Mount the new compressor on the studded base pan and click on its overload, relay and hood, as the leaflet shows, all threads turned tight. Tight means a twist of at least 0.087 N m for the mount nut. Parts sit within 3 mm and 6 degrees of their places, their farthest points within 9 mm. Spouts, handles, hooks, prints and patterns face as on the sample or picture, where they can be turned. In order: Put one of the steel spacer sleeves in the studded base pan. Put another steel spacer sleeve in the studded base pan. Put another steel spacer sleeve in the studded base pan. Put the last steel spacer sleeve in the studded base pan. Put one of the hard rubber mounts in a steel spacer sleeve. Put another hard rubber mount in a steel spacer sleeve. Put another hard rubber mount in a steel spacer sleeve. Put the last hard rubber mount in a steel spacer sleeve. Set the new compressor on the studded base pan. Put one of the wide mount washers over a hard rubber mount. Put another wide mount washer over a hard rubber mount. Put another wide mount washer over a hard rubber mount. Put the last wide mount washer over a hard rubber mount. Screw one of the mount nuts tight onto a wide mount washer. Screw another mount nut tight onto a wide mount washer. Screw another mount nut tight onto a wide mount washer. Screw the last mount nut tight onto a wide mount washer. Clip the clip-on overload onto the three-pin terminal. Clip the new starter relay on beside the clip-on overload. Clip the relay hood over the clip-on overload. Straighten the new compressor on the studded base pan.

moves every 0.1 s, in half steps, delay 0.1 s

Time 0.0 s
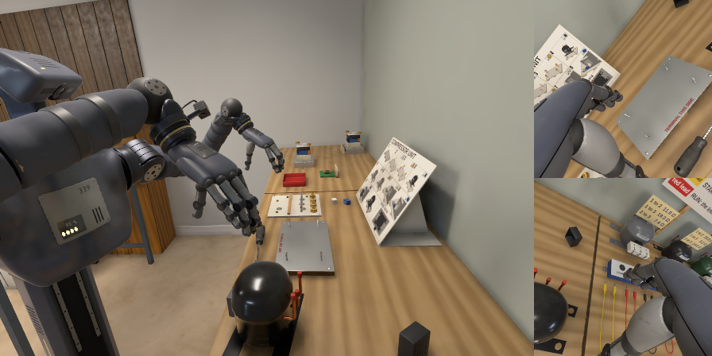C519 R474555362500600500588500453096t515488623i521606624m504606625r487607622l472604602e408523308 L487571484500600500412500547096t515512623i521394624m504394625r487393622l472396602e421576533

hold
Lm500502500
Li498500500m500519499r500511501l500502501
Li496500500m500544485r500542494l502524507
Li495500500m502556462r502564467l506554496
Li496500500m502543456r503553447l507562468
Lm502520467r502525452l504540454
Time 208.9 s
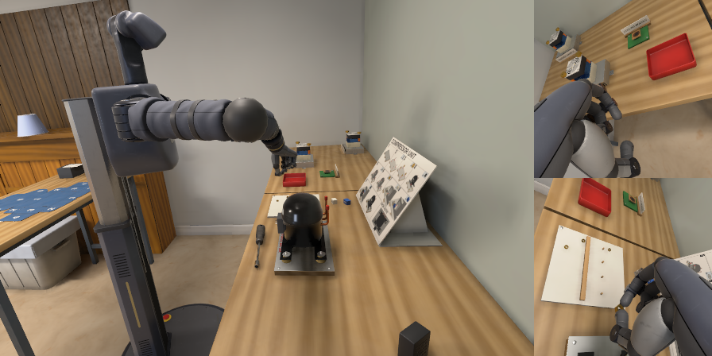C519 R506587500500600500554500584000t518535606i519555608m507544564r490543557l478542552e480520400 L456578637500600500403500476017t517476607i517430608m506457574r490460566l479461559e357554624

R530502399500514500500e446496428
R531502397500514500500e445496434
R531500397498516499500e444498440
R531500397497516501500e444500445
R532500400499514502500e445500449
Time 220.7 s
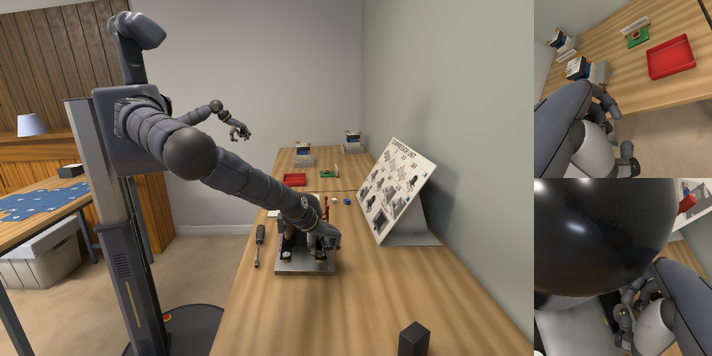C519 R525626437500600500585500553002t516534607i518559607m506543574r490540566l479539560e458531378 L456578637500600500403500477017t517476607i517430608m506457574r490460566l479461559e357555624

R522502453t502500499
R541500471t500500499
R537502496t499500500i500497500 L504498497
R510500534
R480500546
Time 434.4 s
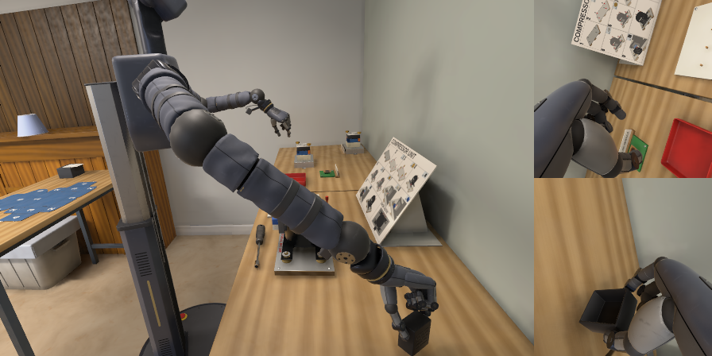C519 R557616359520591463588500548030t515515624i515576625m506545563r490542556l478542551e466522373 L513567605523594525425500567028t515484625i515424625m506457574r490460566l479461560e410527631

hold
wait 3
Re494508499
hold
Re487516498
hold
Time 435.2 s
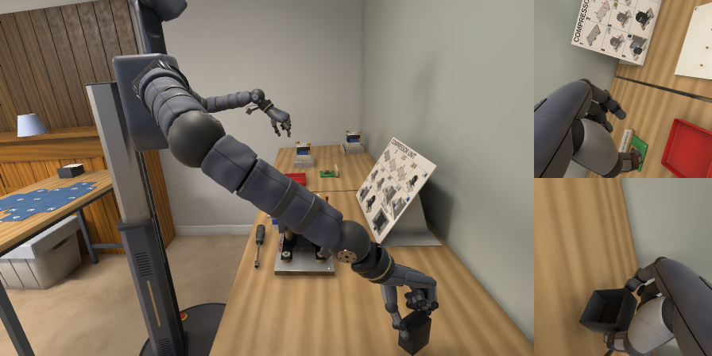C519 R557616359520591463588500548030t515515624i515576625m506545563r490542556l478542551e465524372 L513567605523594525425500567028t515484625i515424625m506457574r490460566l479461560e410527631

Re485518499
hold
Re486522502
Re483524503
Re485524504
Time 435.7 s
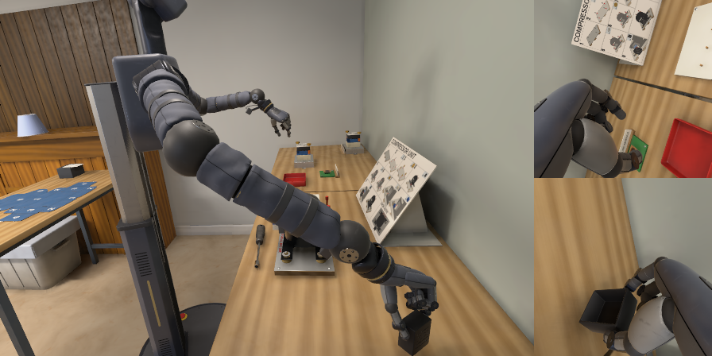C519 R557616359520591463588500548030t515515624i515576625m506545563r490542556l478542551e461529373 L513567605523594525425500567028t515484625i515424625m506457574r490460566l479461560e410527631

Re488522503
R497500501500502500500e486518502
R490498506500510500500e487500494
R483498516500518500500e487488489
R476496522502522501500e479490488
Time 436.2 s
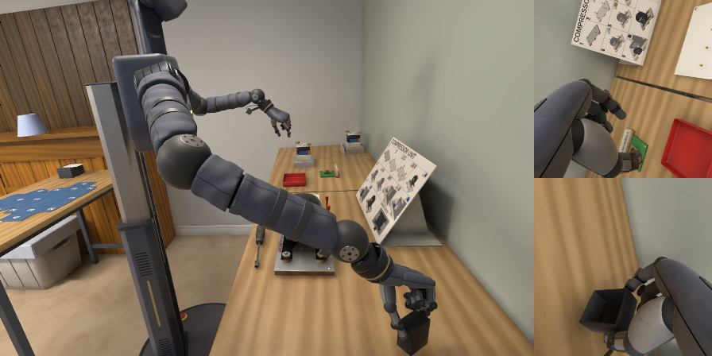C519 R556616360518591462590500544030t515515624i515576625m506545563r490542556l478542551e458531372 L513567605523594525425500567028t515484625i515424625m506457574r490460566l479461560e410527631

R473496525502524501500e473500492
R470496526500526500500e468508493
R466496530500532500500
R462494533500536500500
R462492533498538499500
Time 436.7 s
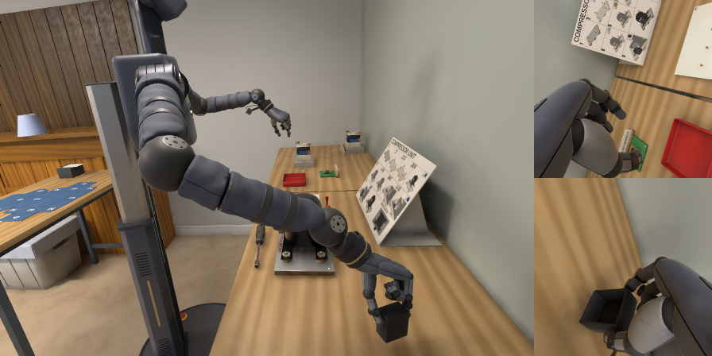C519 R547615367508591459598501520030t515515624i515576625m506545563r490542556l478542551e449533370 L513567605523594525425500567028t515484625i515424625m506457574r490460566l479461560e410527631

R462494533498538499500
R463496531500538500500
R466498530500538500500
R467498527500536500500
R471498524499536502500
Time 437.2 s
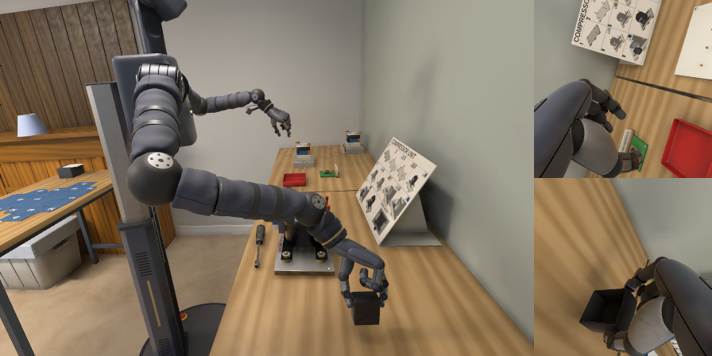C519 R537614375494591458599500486030t515515624i515576625m506545563r490542556l478542551e444541373 L513567605523594525425500567028t515484625i515424625m506457574r490460566l479461560e410527631

R474498523499536502500
R476500522500538500500
R476502522500538500500
R474500521499536502500
R472500522499536502500
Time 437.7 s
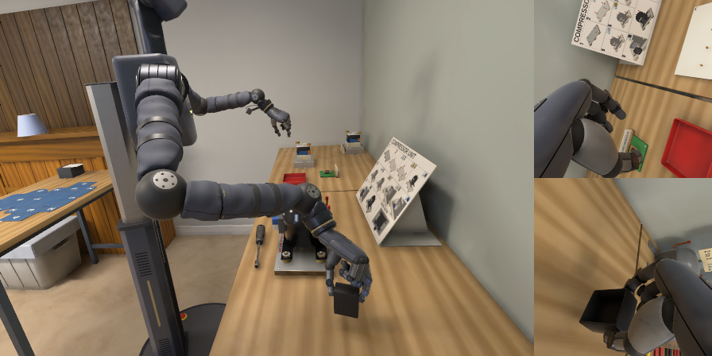C519 R529614381481591463588500453030t515515624i515576625m506545563r490542556l478542551e445551379 L513567605523594525425500567028t515484625i515424625m506457574r490460566l479461560e410527631

R471500524500536500500
R471502524500536500500
R468502525499536502500e508526526
R468502525499538502500e509524527
R468502525500538500500
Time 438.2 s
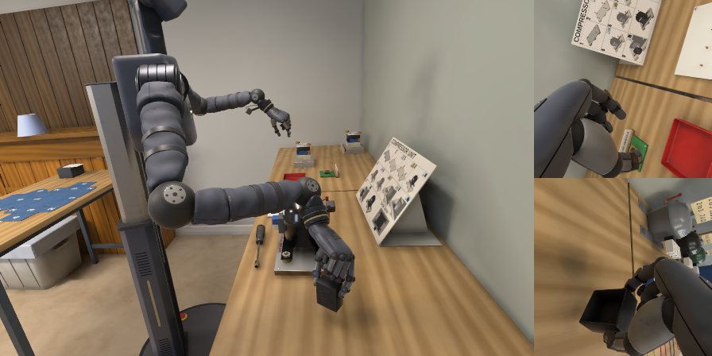C519 R521614388469591471568500427030t515515624i515576625m506545563r490542556l478542551e446558387 L513567605523594525425500567028t515484625i515424625m506457574r490460566l479461560e410527631

R468502525500536500500
R466504526502536501500
R465506527501536503500
R466506530500536500500e511510514
R472506531500534500500t502513498r500501500e539460465
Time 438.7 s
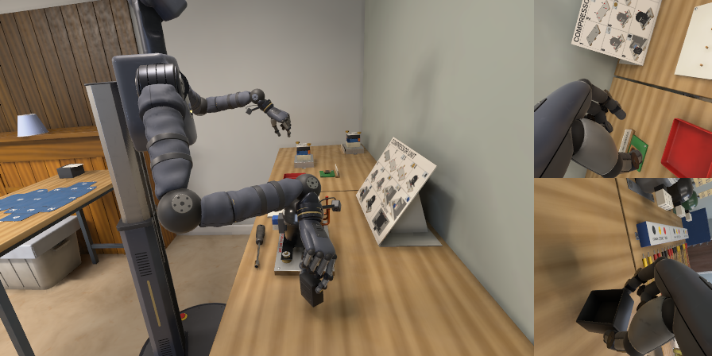C519 R511615395461591484540501408030t515515624i515576625m506545563r490542556l478542551e447564393 L513567605523594525425500567028t515484625i515424625m506457574r490460566l479461560e410527631

R470504526502534501500e566414432
R466504515501536503500e562414443
R465506512501536503500e546440469
R472506513502538501500e533464487
R479504512500536500500e525478494
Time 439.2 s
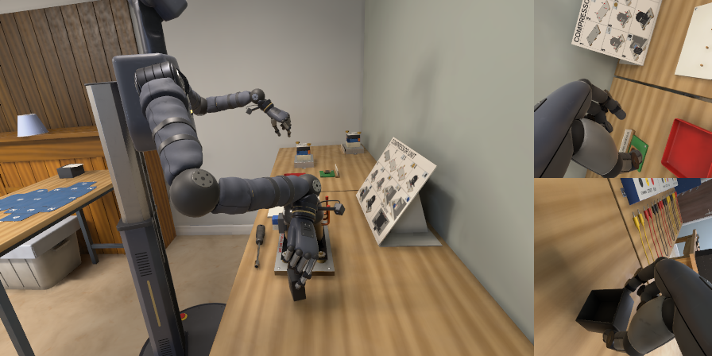C519 R503617402458591497509500400030t516515624i515576625m506545563r490543556l478542551e460548383 L513567605523594526425500567028t515484625i515424625m506457574r490460566l479461560e410527631

R483506512500526500500e514490498
R482512514502514501500e506498501
R483520512502506501500e505498503
R487524509t500512498e508496502
R492526507e506502505
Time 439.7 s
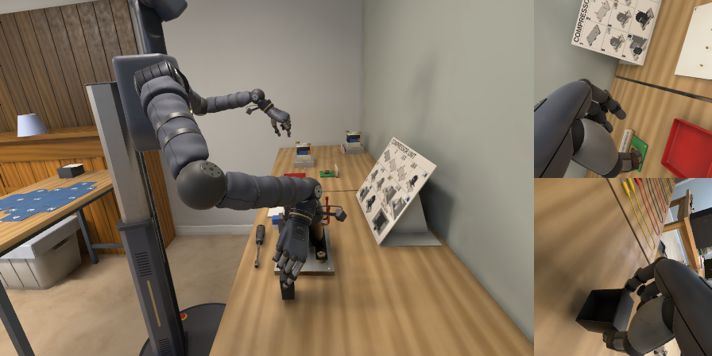C519 R499620405458591504492501400030t516515624i515576625m506545563r490543556l478542551e462546383 L513567605523594525425500567028t515484625i515424625m506457574r490460566l479461560e410527631

R496522503
hold
R497510501
hold
hold
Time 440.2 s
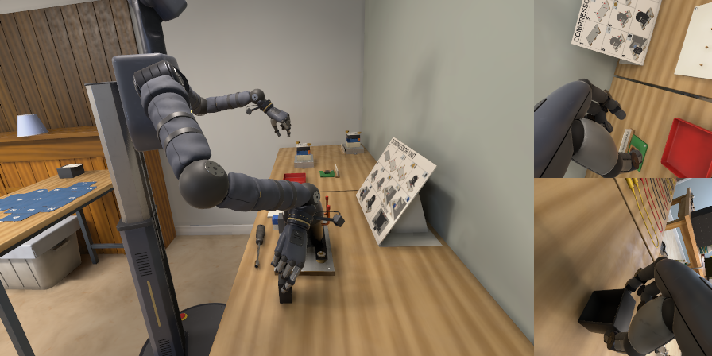C519 R498623406459591504492500400030t514515624i515576625m506545563r490543556l478542551e463547383 L513567606523594525425500567028t515484625i515424625m506457574r490460566l479461560e410527631

R498504499
R500502500
R500502500
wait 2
Rt501506500i501494500
Rt499500500i499500500
Rt500498500i500501500
Rt500497500i500503500
Rt500496500i500504500
Rt500493500i500509500m500499503r500499502l500499501
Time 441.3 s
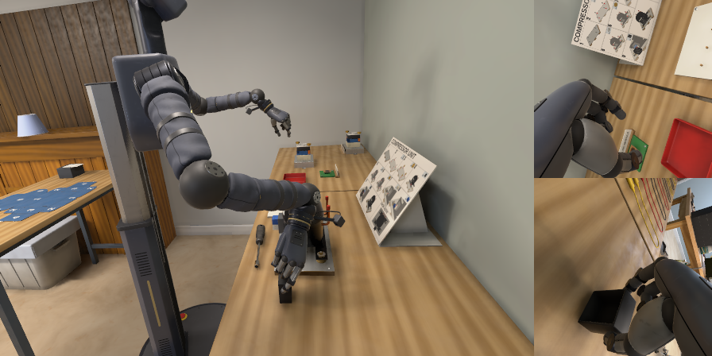C519 R498623406458591504492501400034t514512624i515578625m506545563r490543556l478542551e463547383 L513567605523594525425500567028t515484625i515424625m506457574r490460566l479461560e410527631

Rt501494500m500499507r500497503l501498505
Rt501496500m500498507r500498506l500499503
Rm500499507r500499504l501498505
Rm500500505l501499504
Rr500500502
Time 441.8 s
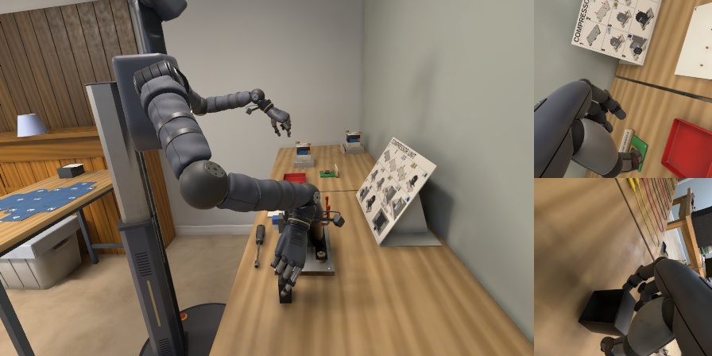C519 R498623406458591504492501400044t515506624i514587625m506543571r490540561l478540556e463547383 L513567605523594525425500567028t515484625i515424625m506457574r490460566l479461560e410527631

Rm500501502r500500502l501499502
R500494500r500500502l500500502
R500484500r500500502e505488494
R500470500r500500502e511474487
R498456499r500500502e513464482
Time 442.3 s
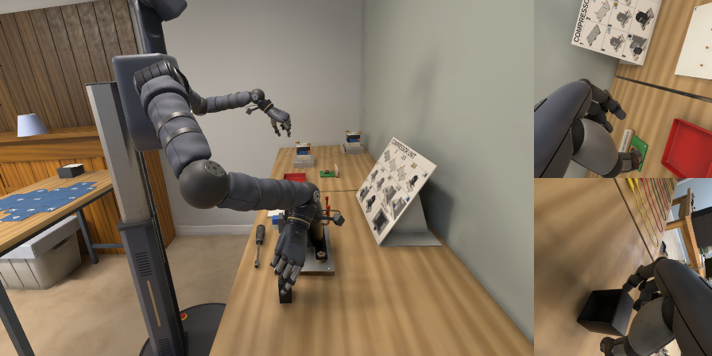C519 R498621406458591504493501400045t515506624i514587625m506544574r490540564l478539559e464544382 L513567605523594525425500567028t515484625i515424625m506457574r490460566l479461560e410527631

R499458502499494502500e513464482
R497472501498482504500e511474490
R497482501497470505500
R496486503499464506500
R496486505499464506500
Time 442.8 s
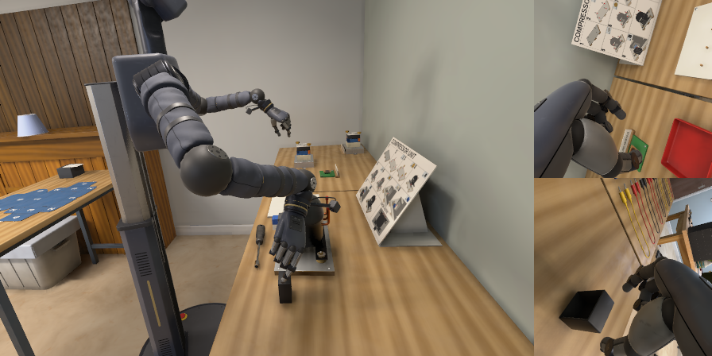C519 R498613406456590496508499400045t515506624i514587625m506544574r490540566l478539560e466538379 L513567605523594525425500567028t515484625i515424625m506457574r490460566l479461560e410527631

R496486505498464504500
R496484505498464504500
R496486505497462505500
R496486503497462505500
R495486502497464505500
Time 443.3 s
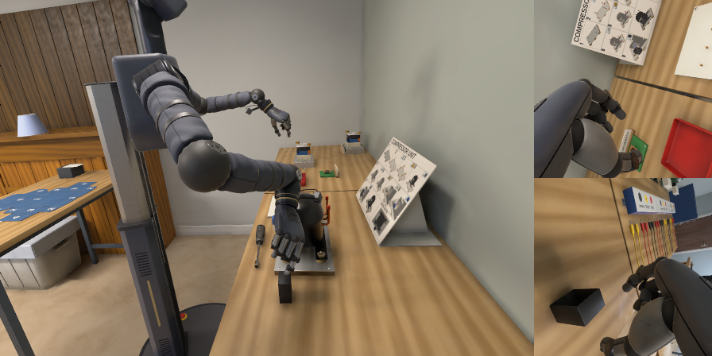C519 R496609406456587479541499409045t515506624i514587625m506544574r490540566l478539560e465536378 L513567605523594525425500567028t515484625i515424625m506457574r490460566l479461560e410527631

R494488504497464505500
R494490504498464504500
R494490504498464504500
R494490504497462505500
R494492504497462505500
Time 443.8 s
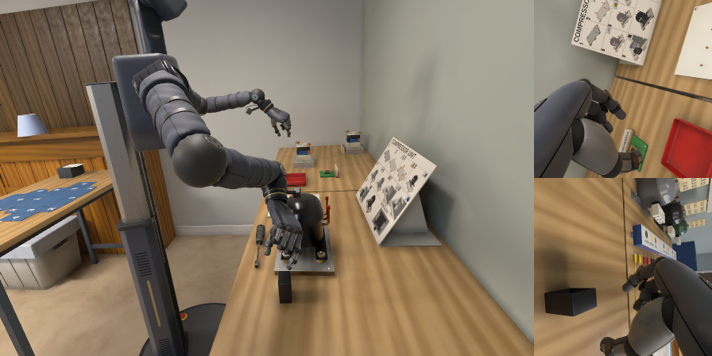C519 R495606406462585464569500428045t515506624i514587625m506544574r490540566l478539560e464532375 L513567605523594525425500567028t515484625i515424625m506457574r490460566l479461560e410527631

R492494503496464503500
R492496503496464500500
R492496503496464500500
R492498503495464502500
R492498503493462501500
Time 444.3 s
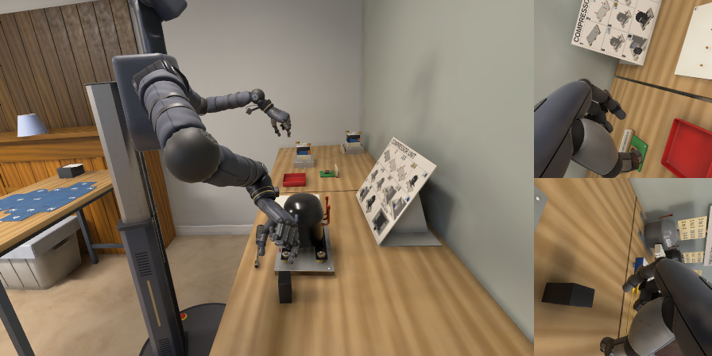C519 R494604407475583449589499455045t515506624i514587625m506544574r490540566l478539560e461529373 L513567605523594525425500567028t515484625i515424625m506457574r490460566l479461560e410527631

R495498502496470500500
hold
hold
hold
hold
hold
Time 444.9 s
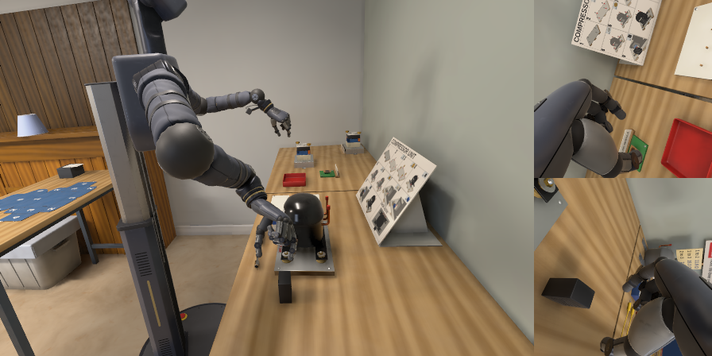C519 R493604407484581444595498470045t515506624i514587625m506544574r490540566l478539560e460527371 L513567605523594525425500567028t515484625i515424625m506457574r490460566l479461560e410527631

R501500498
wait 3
R496500500498484499500
R493498501496470500500
R490498502493462501500
R492500503496462500500
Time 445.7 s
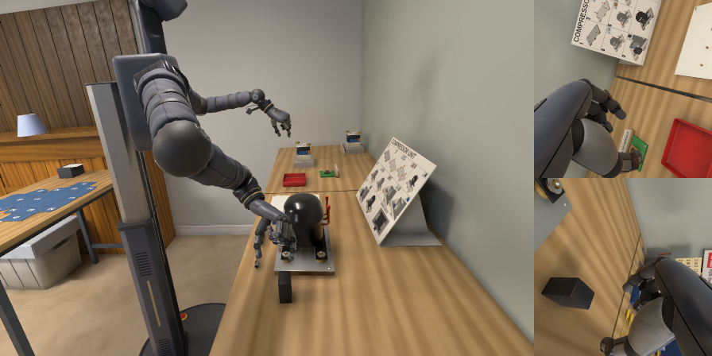C519 R493604407492580440599498484045t515506624i514587625m506544574r490540566l478539560e458525370 L513567605523594525425500567028t515484625i515424625m506457574r490460566l479461560e410527631

R493502501496462500500
R493504501496464500500
R491504500493464501500
R491504500495462502500
R494504499496462500500
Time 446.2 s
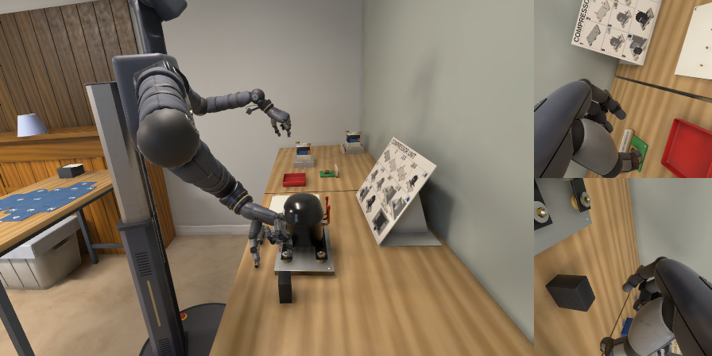C519 R492604407513576437598499518045t515506624i514587625m506544574r490540566l478539560e454519367 L513567605523594525425500567028t515484625i515424625m506457574r490460566l479461560e410527631

R494506499496464500500
R494508499496464500500
R494508499496464500500
R492510498496462498500
R492512498497462496500
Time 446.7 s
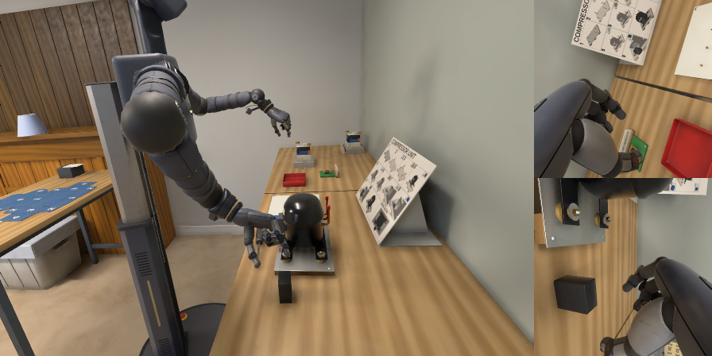C519 R491606407534574441586500550045t515506624i514587625m506544574r490540566l478539560e451512365 L513567605523594525425500567028t515484625i515424625m506457574r490460566l479461560e410527631

R492514498498464495500
R490516497498464495500
R490520497497464496500
R493520497497464496500
R493520497498462495500
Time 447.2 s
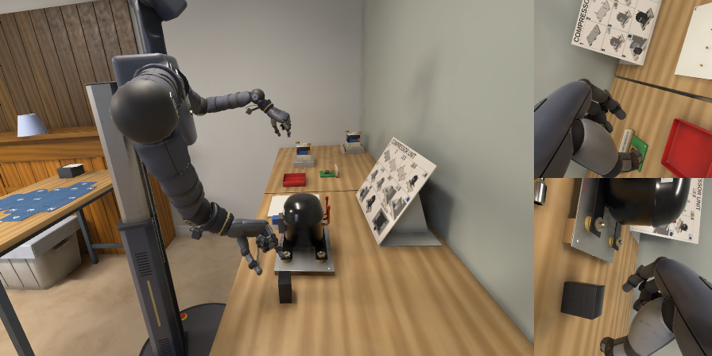C519 R490610407555570455565499576045t515506624i514587625m506544574r490540566l478539560e450509364 L513567605523594525425500567028t515484625i515424625m506457574r490460566l479461560e410527631

R490522497498462495500
R492526498497464496500
R494528499497464496500
R493528497497462496500
R493528497497464496500
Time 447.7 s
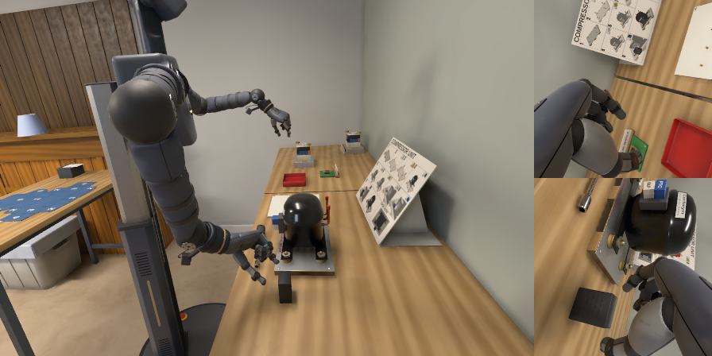C519 R488616407570567475535499594045t515506624i514587625m506544574r490540566l478539560e450510364 L513567605523594525425500567028t515484625i515424625m506457574r490460566l479461560e410527631

R493526497497468496500
R495520497497472496500
R496510498499482497500
hold
R500500500500500500500
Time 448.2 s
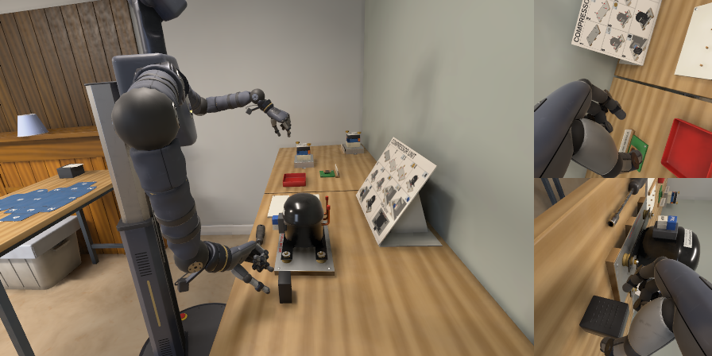C519 R487621407576564491512500599045t515506624i514587625m506544574r490540566l478539560e450512364 L513567605523594525425500567028t515484625i515424625m506457574r490460566l479461560e410527631

hold
R502500501
R507502499500498500500
R517506497500494500500
R524512496500492500500
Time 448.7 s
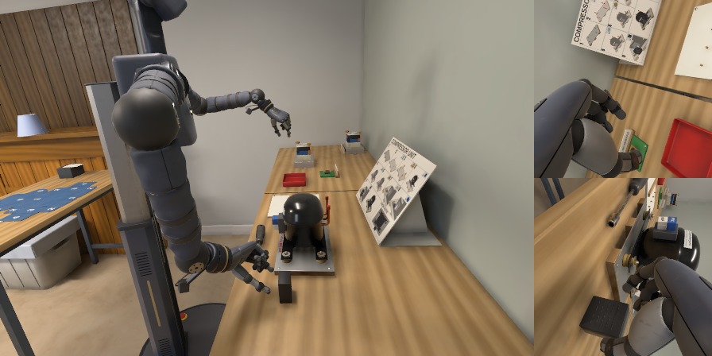C519 R488622407576564491511500599045t515506624i514587625m506544574r490540566l478539560e450513364 L513567605523594525425500567028t515484625i515424625m506457574r490460566l479461560e410527631

R529518496500492500500
R530518497500494500500
R526518497
R521514499
R515512501
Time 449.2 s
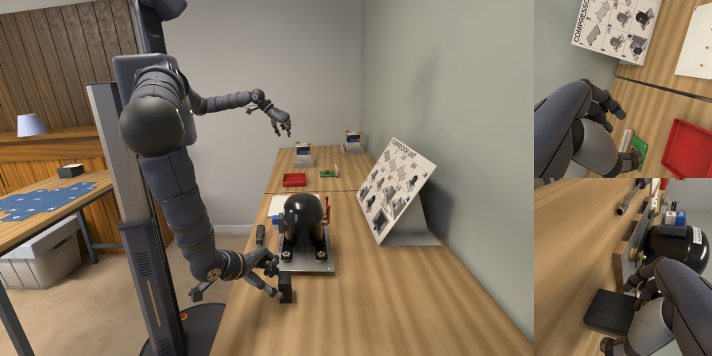C519 R495626406576564495506500600045t515506624i514587625m506544574r490540566l478539560e451517365 L513567605523594525425500567028t515484625i515424625m506457574r490460566l479461560e410527631

R509506500
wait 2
R500500500
Rt500505500i500496500
Rt500506500i500495500
hold
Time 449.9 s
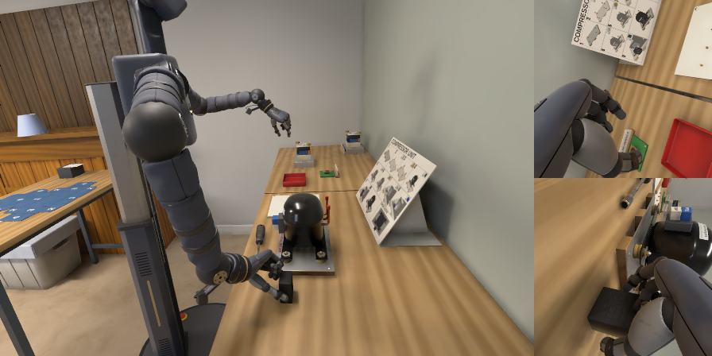C519 R497627406576564495506500600042t515508624i514585625m506544574r490540566l478539560e452518366 L513567605523594525425500567028t515484625i515424625m506457574r490460566l479461560e410527631

Rt500505500i500495500
Ri500495500
Rt500504500i500495500
Rt500503500i500495500
Rt500499500i500499500
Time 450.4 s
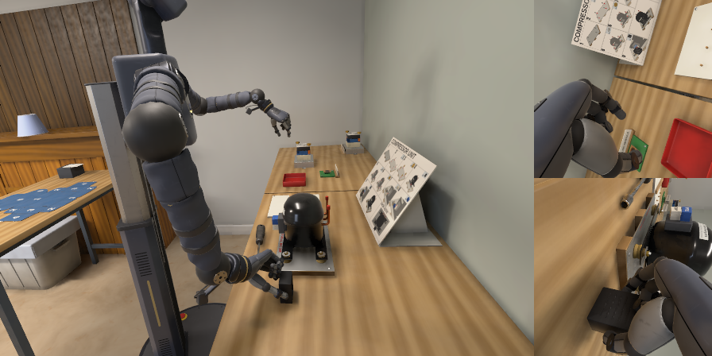C519 R497627406576564495506500600033t515513624i514578625m506544574r490540566l478539560e452518366 L513567605523594525425500567028t515484625i515424625m506457574r490460566l479461560e410527631

Rt501503500i501496500
Rt501508500i502492499m500500497r500500498l501500498
Rt501513499i502489498r500500497
Rm500500497l501500497
Rt501513498i501488498m500500497r500500497
Rm500500497r500500497l501500497
Rm500500497
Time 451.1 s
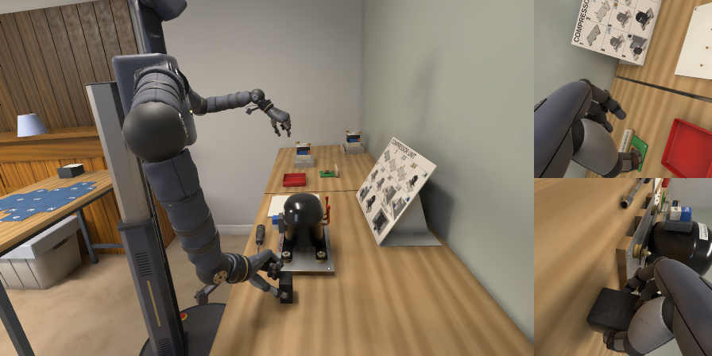C519 R497627406576564495506500600030t515515624i515576625m506544569r490540562l479539556e452518366 L513567605523594525425500567028t515484625i515424625m506457574r490460566l479461560e410527631

Rm500500497r500500497l500500498
R500498500m500500497l500500498
R500492500
R500484500m500500497r500501498l500501498
R500476500
R500470500
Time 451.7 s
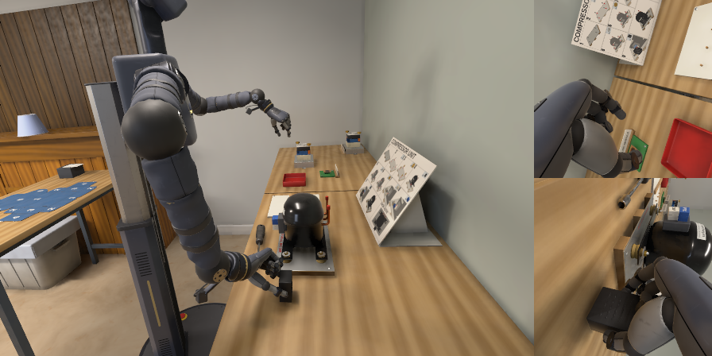C519 R497625406576564495506500600030t515515624i515576625m506544565r490540558l479540553e451515365 L513567605523594525425500567028t515484625i515424625m506457574r490460566l479461560e410527631

R500472500m500501498r500501499l500501499
R500478500
hold
R500496500r499501499l500501499
hold
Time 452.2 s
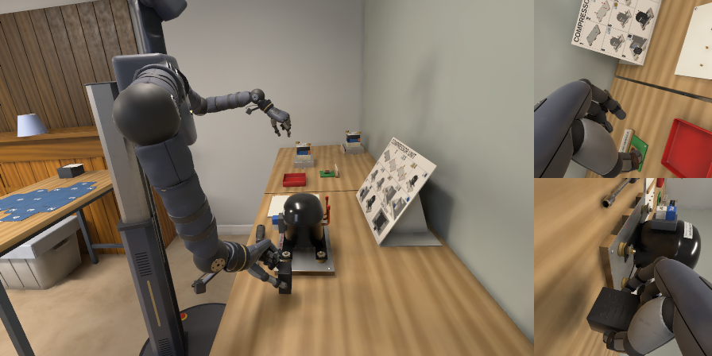C519 R497620406576564495506500600031t515515624i515576625m506545563r490542557l478542551e451511364 L513567605523594525425500567028t515484625i515424625m506457574r490460566l479461560e410527631

hold
R496498509
R489496519
R481492535
R474486550
R468482562501500498500
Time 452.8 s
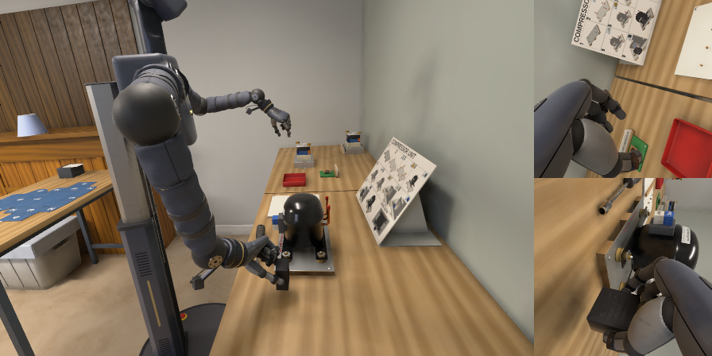C519 R494619412576564495506500600031t515515624i515576625m506545562r490542556l478542551e450511364 L513567605523594525425500567028t515484625i515424625m506457574r490460566l479461560e410527631

R463480569
R462482575499500497500
R467484578
R475484581
R478486583e513538511
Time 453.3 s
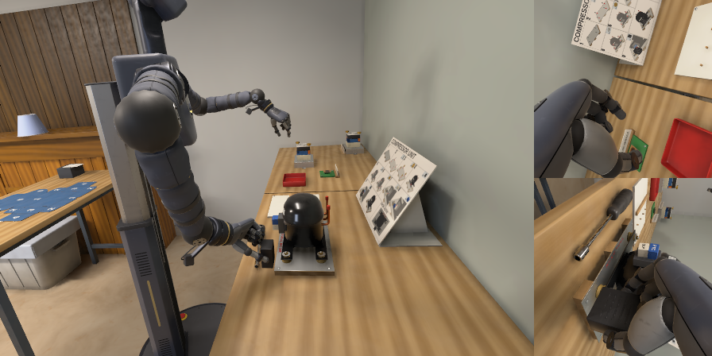C519 R485614431577563494507501600031t515515624i515576625m506545562r490542556l478542551e450516365 L513567605523594525425500567028t515484625i515424625m506457574r490460566l479461560e410527631

R486490584
R495492584
R500496584
R504498584
R508498577
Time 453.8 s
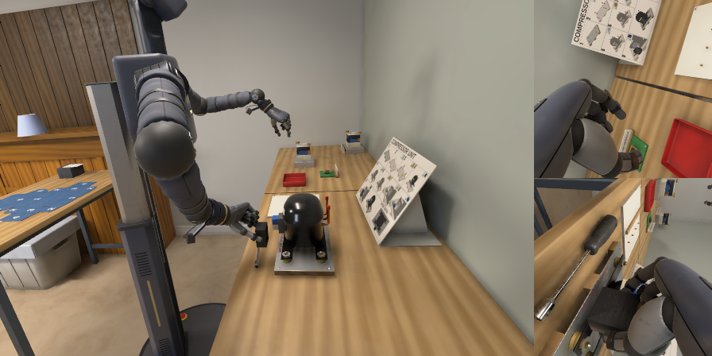C519 R482612453577563494507501600031t515515624i515576625m506545562r490542556l478542551e454531371 L513567605523594525425500567028t515484625i515424625m506457574r490460566l479461560e410527631

R507500565
R506500547
R503498530
R502498514
Rt502512499i500489499r500501499
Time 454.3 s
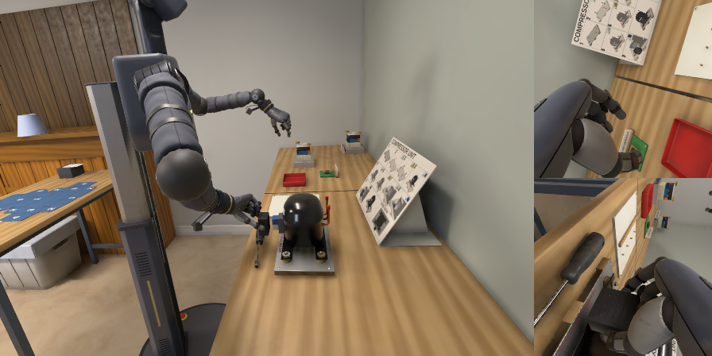C519 R484612466577563495506501600031t515515624i515576625m506545562r490542556l478542551e457540376 L513567606523594525425500567028t515484625i515424625m506457574r490460566l479461560e410527631

hold
hold
R507500495
R514500493
R518500495
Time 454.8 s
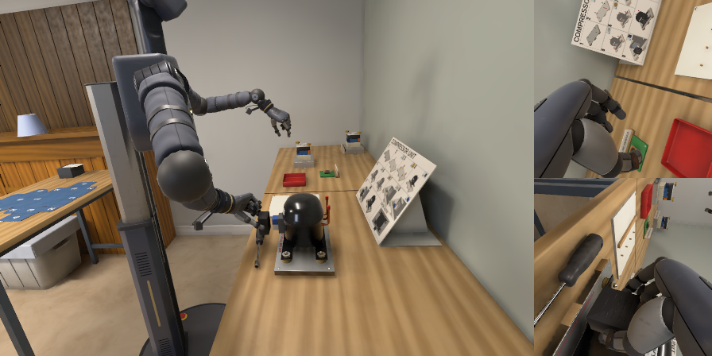C519 R485612466577563495507501600031t517515624i514576625m506545562r490543556l478542551e457539375 L513567605523594525425500567028t515484625i515424625m506457574r490460566l479461560e410527631

R517500497501500498500
R515500496
R514500498t499512498i502488498
R516500499
R516500499
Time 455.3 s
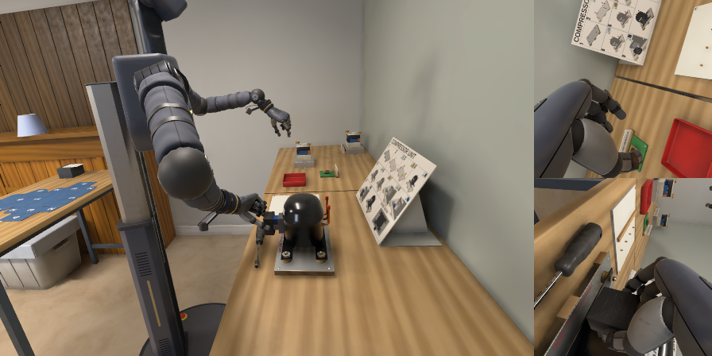C519 R489612465578562495507500600031t516515624i514576625m506545562r490543556l478542551e458538375 L513567605523594525425500567028t515484625i515424625m506457574r490460566l479461560e410527631

R515500496
R512500497
hold
hold
R500500500
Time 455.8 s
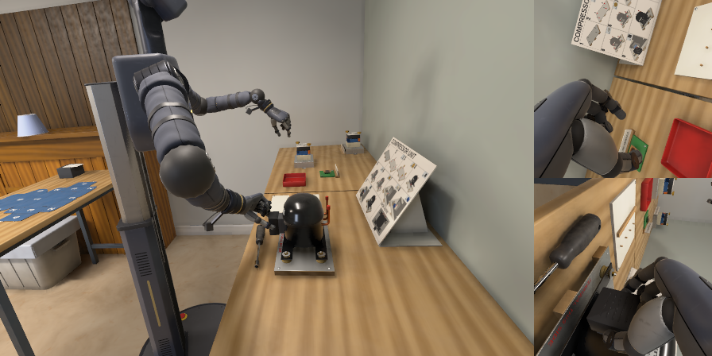C519 R492612465578562495507500600031t515515624i515576625m506545562r490543556l478542551e458537375 L513567605523594525425500567028t515484625i515424625m506457574r490460566l479461560e410527631

hold
Rt501516498i502485498m500500501r500500501
Rt502527494i503474493l501499501
R503500499t503536490i504466489
Ri504465488
R505500498t503537489i506464488
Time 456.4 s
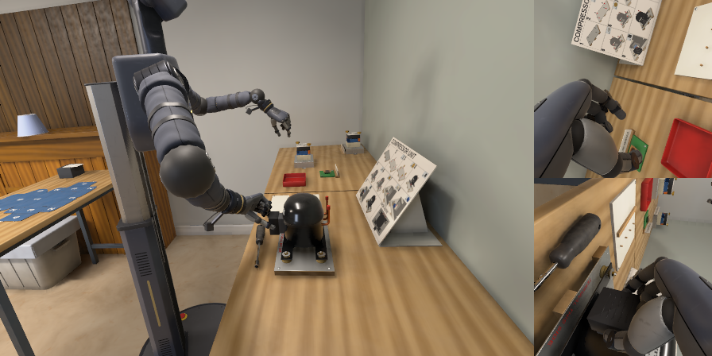C519 R493612465578563495506500600029t515516624i514575625m506545563r490543557l478541552e458537375 L513567605523594525425500567028t515484625i515424625m506457574r490460566l479461560e410527631

R510500498r500501499l500501499
R512500497m500500499e511494501
R517504497
R522506495
R528508493
